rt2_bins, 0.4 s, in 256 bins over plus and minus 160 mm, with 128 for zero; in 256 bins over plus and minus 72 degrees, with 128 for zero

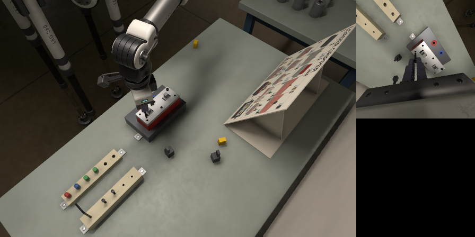R 653 -154 173, 0 0 -100, -88 47 0, 8. Base. Camera 1019 -389 823, -35 36 -87, 74 67 -2

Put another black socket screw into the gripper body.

0 128 128 120 128 128 128 255 128 128 128
